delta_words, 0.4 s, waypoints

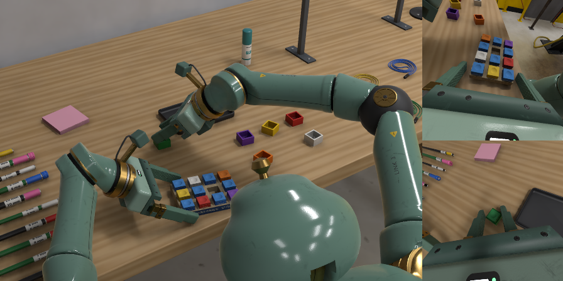R -99 768 1086, -71 67 23, 31 1 95, 35. L -51 789 901, 81 53 26, 31 0 -95, 109. Camera 804, 0 59 81, 100 -1 0

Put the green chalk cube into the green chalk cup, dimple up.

R right 2 up 6 tipaway 0 open 16 L left 7 up 5 near 2 tipaway 0 open 1
